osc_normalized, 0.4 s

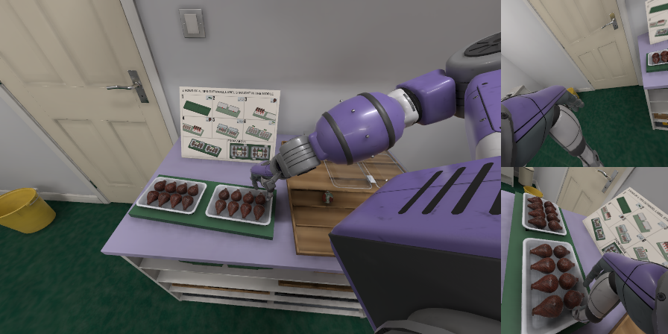R 436 -276 855, -5 -2 -100, 100 4 -5, 26, tips 15 18 125, 15 75 125, 7 43 73, -10 40 65. L 350 471 1112, 0 0 -100, -100 0 0, 96, tips 15 12 123, 21 -106 124, 4 -106 125, -13 -107 122. Base. Head -34 42. Camera 166 -47 1284, 61 -42 -68, -56 -83 0

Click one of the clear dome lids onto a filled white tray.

[-0.120, -0.203, 0.130, -0.010, 0.001, -0.002, 0.47, 0.000, 0.000, 0.000, 0.000, 0.000, 0.000, 0.000, -0.004, 0.008, 0.000, 0.000, 0.000, 0.000, 0.000, 0.000, 0.000, 0.000, 0.000, -1.00, 0.000, 0.000, 0.000, 0.000, 0.000, 0.000, 0.000, 0.000, 0.000, 0.000, 0.000, 0.000, 0.000, 0.000, 0.000, 0.000, 0.000]
